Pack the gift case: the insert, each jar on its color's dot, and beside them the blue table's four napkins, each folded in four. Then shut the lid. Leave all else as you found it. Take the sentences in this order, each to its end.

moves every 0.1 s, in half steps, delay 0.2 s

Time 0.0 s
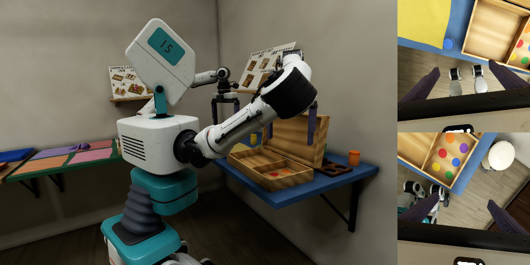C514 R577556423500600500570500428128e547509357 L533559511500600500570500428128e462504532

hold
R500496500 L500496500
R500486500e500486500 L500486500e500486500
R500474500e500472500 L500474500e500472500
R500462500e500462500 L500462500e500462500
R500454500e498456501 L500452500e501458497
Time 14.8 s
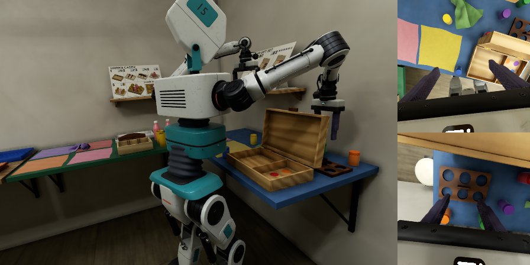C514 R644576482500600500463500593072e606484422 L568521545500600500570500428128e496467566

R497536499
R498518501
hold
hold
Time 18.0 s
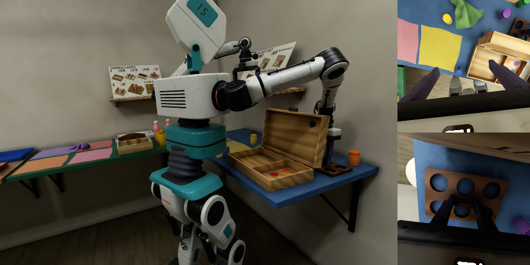C514 R642604481500600500463500593049e611493428 L568521545500600500570500428128e496467566

R509430504e491480484
R512420505e490478487
R515414506e488474491
R514414504
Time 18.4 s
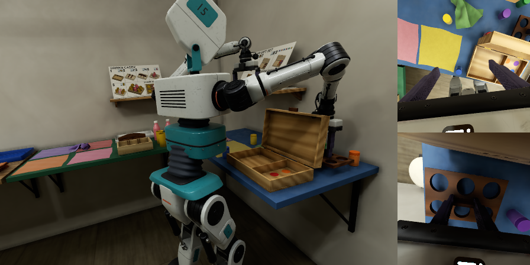C514 R643593481500600500463500593049e609489424 L567521545500600500570500428128e496467566

R514416504
R511416503
R508414502
R505414502
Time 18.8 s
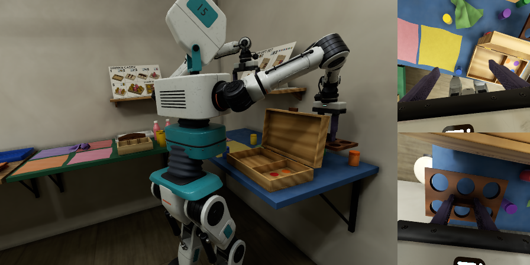C514 R646574482500600500463500593049e606484423 L567521545500600500570500428128e496467566

R503416501
R502416499
R502414499e489478501
R501416497
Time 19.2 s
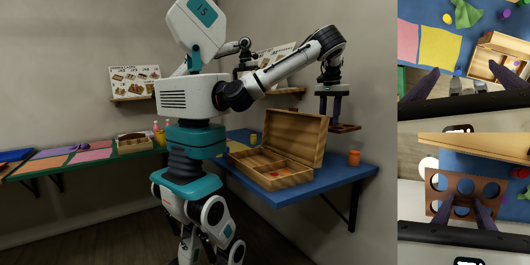C514 R648555482500600500463500593049e603477423 L567521545500600500570500428128e496467566

R499426498
R500438500
R502454499
R500468500
